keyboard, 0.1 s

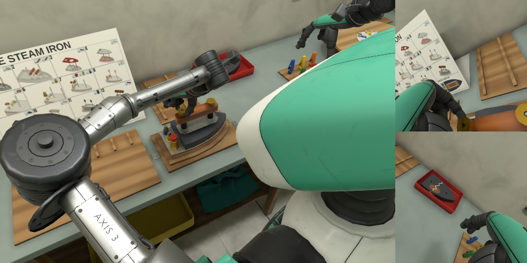R 321 413 652, 0 100 1, -45 -1 89, 96, tips 15 -12 123, 24 106 124, 6 106 125, -10 40 66, -21 39 59. L -52 503 529, -4 100 3, 74 5 -68, 11, tips 15 -29 124, 15 -65 125, 7 -45 63, -10 -42 57, -22 -41 52. Base. Camera 655, -1 75 67, 100 2 0

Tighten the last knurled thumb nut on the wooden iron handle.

L> e11 x11 thumb 0 -1 0 index 0 1 0 ring 0 -1 -1
